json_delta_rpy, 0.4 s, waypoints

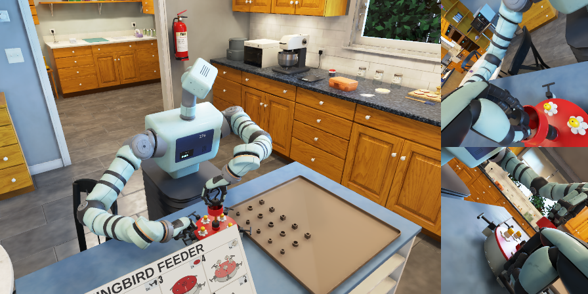R 485 -231 41, -4 42 -91, -8 90 42, 0, tips 18 37 68, 15 39 104, 5 37 63. L 502 -141 149, 0 0 -100, 64 77 0, 18, tips 13 -23 105, 20 -55 106, 5 -53 105. Base. Camera 1172 -575 752, -74 50 -45, 57 82 -1

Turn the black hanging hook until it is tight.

{"right": {"position": {"x": 0.3, "y": 0.0, "z": -0.1}, "thumb": {"thumb_x": 0.6, "thumb_y": 0.0, "thumb_z": -0.3}, "index": {"index_x": -0.1, "index_y": 0.0, "index_z": 0.7}, "middle": {"middle_x": 0.0, "middle_y": 0.0, "middle_z": -0.1}}, "left": {"position": {"x": 0.5, "y": 0.3, "z": -0.5}, "grip": 0.33, "thumb": {"thumb_x": 0.1, "thumb_y": 4.7, "thumb_z": 0.1}, "index": {"index_x": 0.2, "index_y": -4.9, "index_z": 0.2}, "middle": {"middle_x": 0.0, "middle_y": -4.6, "middle_z": 0.2}}, "base": {"forward": 0.1, "left": 0.0, "turn_left": 0.0}}
